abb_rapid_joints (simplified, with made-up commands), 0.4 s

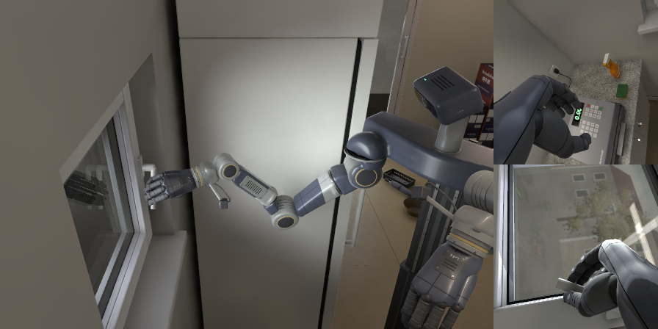R joints 42 57 -15 81 23 -54 -50, 654 -527 1413, 56 -63 -53, 82 35 45, 8, tips 14 29 125, 20 53 123, 5 51 123, -13 52 122, -27 54 109. L joints 37 105 -43 78 69 -110 34, 533 209 1520, 0 0 -100, -100 0 0, 38, tips 15 -20 124, 21 -73 125, 4 -73 125, -12 -74 122, -28 -76 109. Torso joints 822. Camera 1047 357 2081, -56 -66 -51, -76 65 0
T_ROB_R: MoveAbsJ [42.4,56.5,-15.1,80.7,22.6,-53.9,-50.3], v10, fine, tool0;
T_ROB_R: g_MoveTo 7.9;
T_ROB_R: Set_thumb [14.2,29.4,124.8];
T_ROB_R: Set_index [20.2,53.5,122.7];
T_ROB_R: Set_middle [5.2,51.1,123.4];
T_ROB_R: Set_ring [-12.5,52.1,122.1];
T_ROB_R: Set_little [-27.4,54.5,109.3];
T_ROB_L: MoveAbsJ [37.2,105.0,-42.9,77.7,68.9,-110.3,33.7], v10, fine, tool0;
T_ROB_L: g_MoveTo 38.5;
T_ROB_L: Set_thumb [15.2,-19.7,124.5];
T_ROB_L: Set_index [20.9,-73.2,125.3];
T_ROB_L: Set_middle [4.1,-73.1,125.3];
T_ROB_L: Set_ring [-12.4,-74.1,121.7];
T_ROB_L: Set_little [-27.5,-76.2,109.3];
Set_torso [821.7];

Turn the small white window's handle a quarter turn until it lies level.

T_ROB_R: MoveAbsJ [37.4,55.5,-9.6,81.2,22.5,-47.8,-39.0], v100, fine, tool0;
T_ROB_R: g_MoveTo 0.0;
T_ROB_R: Set_thumb [20.4,73.4,102.5];
T_ROB_R: Set_index [20.2,38.4,115.7];
T_ROB_R: Set_middle [5.1,43.5,119.4];
T_ROB_R: Set_little [-27.1,53.8,109.2];
T_ROB_L: MoveAbsJ [37.4,104.7,-42.8,77.8,69.0,-110.1,33.4], v10, fine, tool0;
T_ROB_L: g_MoveTo 37.3;
T_ROB_L: Set_thumb [15.3,-21.0,124.3];
T_ROB_L: Set_index [20.9,-72.1,125.3];
T_ROB_L: Set_middle [4.1,-72.9,125.2];
T_ROB_L: Set_ring [-12.5,-74.3,121.7];
T_ROB_L: Set_little [-27.3,-75.8,109.4];
